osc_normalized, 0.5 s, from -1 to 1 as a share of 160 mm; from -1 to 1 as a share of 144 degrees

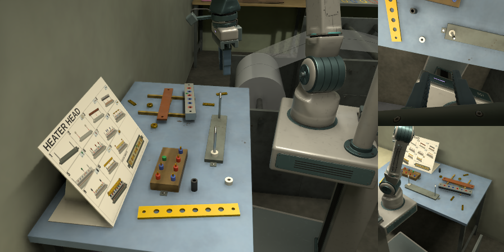R 336 183 356, -7 0 -100, 45 -89 -3, 33. Base. Camera 162 1023 702, 27 -80 -54, -95 -32 -1

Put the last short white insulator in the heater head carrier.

[-0.163, 0.302, -0.202, -0.041, -0.002, 0.019, 0.41, 0.000, 0.000, 0.000]
